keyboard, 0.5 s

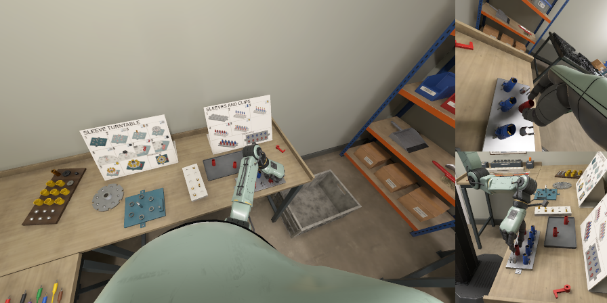R 242 829 467, 4 100 0, 99 -4 -13, 11, tips 19 36 148, 21 78 150, 8 53 76, -14 51 68. Base. Head -17 52. Camera 884, 0 79 62, 100 0 0

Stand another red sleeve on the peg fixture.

> a38 r50 w21 k4 q17 j6 z3 thumb 0 -2 0 index -1 0 0 middle 0 -1 12 ring 0 -2 11
